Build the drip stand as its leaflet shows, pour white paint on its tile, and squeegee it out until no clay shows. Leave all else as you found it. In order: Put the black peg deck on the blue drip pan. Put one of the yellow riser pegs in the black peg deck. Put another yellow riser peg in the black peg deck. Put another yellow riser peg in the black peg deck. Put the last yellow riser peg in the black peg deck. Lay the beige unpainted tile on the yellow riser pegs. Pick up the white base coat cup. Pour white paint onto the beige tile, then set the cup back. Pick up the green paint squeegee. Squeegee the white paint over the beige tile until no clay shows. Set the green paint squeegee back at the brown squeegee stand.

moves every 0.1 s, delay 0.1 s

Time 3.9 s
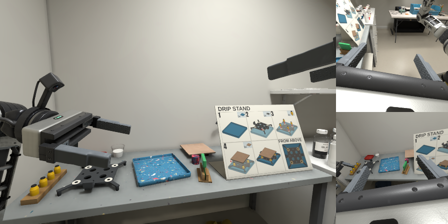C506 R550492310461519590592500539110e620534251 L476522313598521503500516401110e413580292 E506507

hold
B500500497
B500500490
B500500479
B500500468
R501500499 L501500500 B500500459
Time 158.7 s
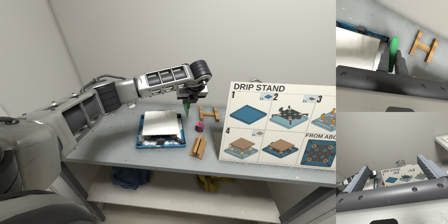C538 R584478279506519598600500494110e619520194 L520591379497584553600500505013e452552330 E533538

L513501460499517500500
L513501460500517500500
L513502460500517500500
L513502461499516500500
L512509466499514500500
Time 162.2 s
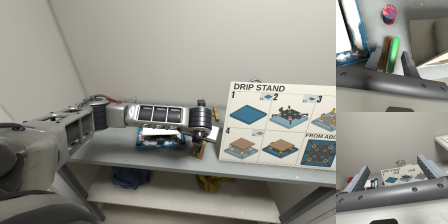C538 R584478279506519598600500494110e619520194 L531609346522585549591500459045e447562326 E533538

L499478498
L497464496
L493455492
L487454485
L480458478
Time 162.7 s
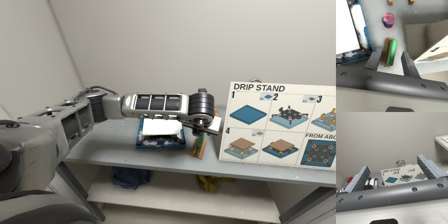C538 R584478279506519598600500494110e619520194 L528592344522585549591500459045e445554329 E533538

L479466477
L483474481
L489484489
hold
hold
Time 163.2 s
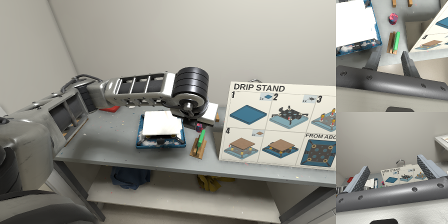C538 R584478279506519598600500494110e619520194 L520578334522585549591500459045e442550329 E533538

hold
hold
hold
hold
hold
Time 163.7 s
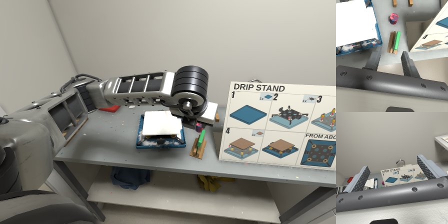C538 R584478279506519598600500494110e619520194 L520578334522585549591500460045e442550329 E533538

hold
hold
hold
hold
hold
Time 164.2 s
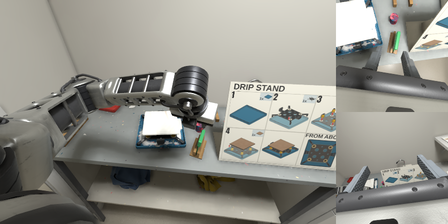C538 R584478279506519598600500494110e619520194 L520578334521585549591500460045e442550329 E533538

hold
hold
hold
